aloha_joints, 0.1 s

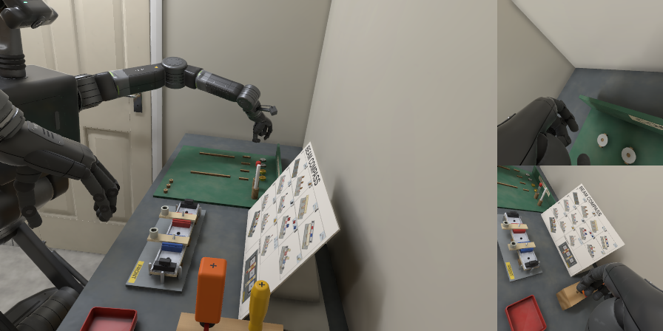R joints 108 57 -69 72 107 -92 -29, 518 -350 312, 0 0 -100, 64 77 0, 64, tips 14 7 124, 21 86 126, 4 87 125, -13 87 122, -27 89 109. L joints 113 59 -121 66 68 -74 82, 553 589 103, -1 0 -100, -33 -95 0, 19, tips 16 -23 107, 17 -71 108, 7 -43 74, -10 -40 66, -21 -39 60. Torso joints 267. Base. Camera 846 -651 593, -23 87 -43, 94 31 11
[1.980, 1.026, -2.112, 1.156, 1.187, -1.298, 1.436, 0.20, 0.016, -0.023, 0.107, 0.017, -0.071, 0.108, 0.007, -0.043, 0.074, -0.010, -0.040, 0.066, -0.021, -0.039, 0.060, 1.886, 0.996, -1.207, 1.254, 1.875, -1.604, -0.499, 0.67, 0.014, 0.007, 0.124, 0.021, 0.086, 0.126, 0.004, 0.087, 0.125, -0.013, 0.087, 0.122, -0.027, 0.089, 0.109, 0.267, 0.000, 0.000, 0.000]

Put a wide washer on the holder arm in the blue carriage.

[1.866, 0.940, -2.099, 0.966, 1.219, -1.296, 1.531, 0.20, 0.016, -0.024, 0.106, 0.016, -0.071, 0.108, 0.006, -0.044, 0.074, -0.010, -0.040, 0.066, -0.021, -0.039, 0.060, 1.887, 0.998, -1.206, 1.255, 1.876, -1.605, -0.498, 0.67, 0.015, 0.007, 0.124, 0.021, 0.086, 0.126, 0.004, 0.087, 0.125, -0.013, 0.087, 0.121, -0.027, 0.089, 0.109, 0.267, 0.000, 0.000, 0.000]
